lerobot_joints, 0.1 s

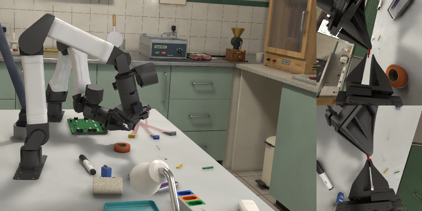R joints 7 -4 117 50 80 75, 355 -190 902, 26 21 -94, 87 37 33, 5. L joints 63 32 128 -60 119 108, 348 -162 891, 82 -55 -15, -24 -10 -96, 15. Camera 262 -1534 1277, 13 97 -22, 99 -12 6
{"right_j1.pos": 7.1, "right_j2.pos": -4.3, "right_j3.pos": 117.0, "right_j4.pos": 50.3, "right_j5.pos": 79.7, "right_j6.pos": 74.8, "right_grip.pos": 7, "left_j1.pos": 63.0, "left_j2.pos": 32.0, "left_j3.pos": 127.9, "left_j4.pos": -59.9, "left_j5.pos": 119.2, "left_j6.pos": 107.6, "left_grip.pos": 20}

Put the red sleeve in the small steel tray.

{"right_j1.pos": 7.1, "right_j2.pos": -4.3, "right_j3.pos": 117.0, "right_j4.pos": 50.3, "right_j5.pos": 79.7, "right_j6.pos": 74.8, "right_grip.pos": 5, "left_j1.pos": 63.0, "left_j2.pos": 31.7, "left_j3.pos": 128.3, "left_j4.pos": -59.9, "left_j5.pos": 119.2, "left_j6.pos": 107.6, "left_grip.pos": 20}
